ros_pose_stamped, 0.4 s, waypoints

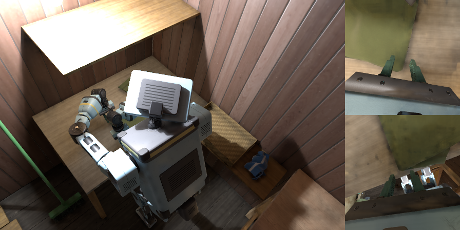R 306 73 74, -41 -6 -91, -7 -99 10, 40. L 516 53 72, -42 -7 -90, 8 99 -11, 40. Base. Camera -362 423 1446, 39 -44 -81, -63 -77 11
right_pose: {position: {x: 0.3063, y: 0.0726, z: 0.0744}, orientation: {x: 0.976, y: -0.047, z: -0.211, w: 0.040}}
right_gripper: {position: 0.0401}
left_pose: {position: {x: 0.5157, y: 0.0535, z: 0.0718}, orientation: {x: -0.053, y: -0.974, z: 0.046, w: 0.214}}
left_gripper: {position: 0.0404}
base: {forward: 0.0000, left: 0.0000, turn_left: 0.000}

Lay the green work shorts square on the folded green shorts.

right_pose: {position: {x: 0.3092, y: 0.0763, z: 0.0238}, orientation: {x: 0.975, y: -0.048, z: -0.211, w: 0.046}}
left_pose: {position: {x: 0.5187, y: 0.0565, z: 0.0209}, orientation: {x: -0.055, y: -0.974, z: 0.052, w: 0.213}}
base: {forward: 0.0000, left: -0.0001, turn_left: 0.000}
